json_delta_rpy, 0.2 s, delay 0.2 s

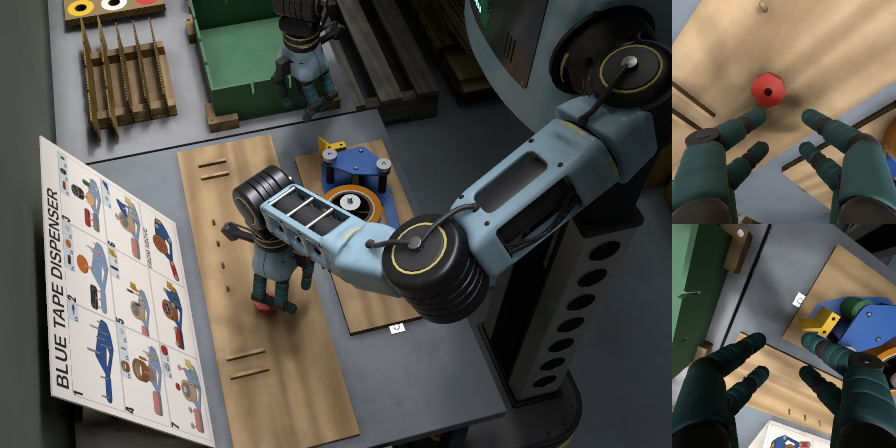R 332 -238 131, 0 0 -100, -49 87 0, 32, tips 19 -24 131, 19 24 131, -19 23 131, -19 -23 131. L 440 84 54, -7 6 -100, -66 -75 0, 32, tips 19 24 131, 19 -24 132, -19 -23 131, -19 23 131. Base. Camera 525 728 1063, -15 -59 -79, -97 26 -1

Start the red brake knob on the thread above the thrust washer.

{"left": {"position": {"x": 0.6, "y": 0.6, "z": -0.4}, "rotation": {"roll": 0.0, "pitch": 0.1, "yaw": 1.2}}}
